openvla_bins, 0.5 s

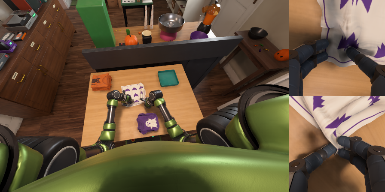R 15 57 905, -18 -2 98, 37 -93 5, 2, tips 0 -10 144, 12 10 146, -12 9 146. L -152 70 903, 0 39 92, 97 -21 9, 28, tips 0 24 146, 12 -21 147, -12 -21 147. Base. Camera 862, 0 -44 -90

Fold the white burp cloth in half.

133 132 126 119 129 126 45 128 123 128 128 133 128 128 133 128 119 131 128 124 127 126 94 128 133 128 128 122 128 128 122 128 128 128 128
